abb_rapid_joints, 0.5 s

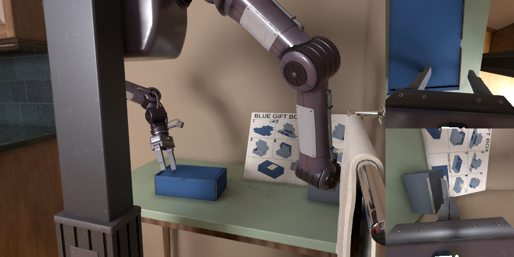R joints -14 48 -40 60 46 21 -21, 425 -485 906, 97 -2 -23, 23 0 97, 0. L joints 42 32 -79 79 -63 -9 39, 357 66 882, -24 -35 -91, -96 -4 27, 82. Torso joints 945. Base. Camera -649 -485 1226, 90 40 -17, 40 -92 -3
T_ROB_R: MoveAbsJ [-14.1,48.0,-40.4,60.5,46.0,21.5,-21.2], vmax, fine, tool0;
T_ROB_R: g_MoveTo 0.0;
T_ROB_L: MoveAbsJ [42.2,31.8,-79.2,78.6,-62.6,-9.3,39.4], vmax, fine, tool0;
T_ROB_L: g_MoveTo 81.8;
Set_torso [945.2];
Set_base [0.0,0.0,0.0];

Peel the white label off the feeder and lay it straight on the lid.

T_ROB_R: MoveAbsJ [-22.3,56.8,-41.8,84.7,48.2,7.4,-29.1], vmax, fine, tool0;
T_ROB_L: MoveAbsJ [42.2,31.6,-79.2,78.0,-62.6,-9.0,39.2], vmax, fine, tool0;
T_ROB_L: g_MoveTo 82.1;
Set_base [-0.1,0.0,0.0];
